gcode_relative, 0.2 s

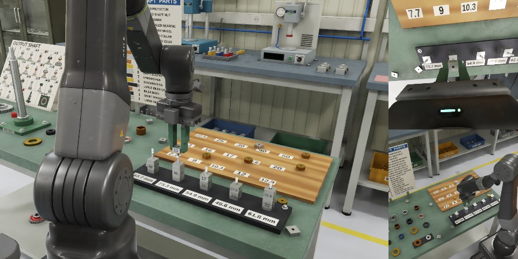R 428 62 103, 0 0 -100, 0 -100 0, 23. Base. Camera -254 -365 468, 81 45 -37, 50 -87 2

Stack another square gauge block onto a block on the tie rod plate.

G91 G1 X-0.5 Y0.0 Z-12.5 A0.0 B0.0 C0.0 S0.4
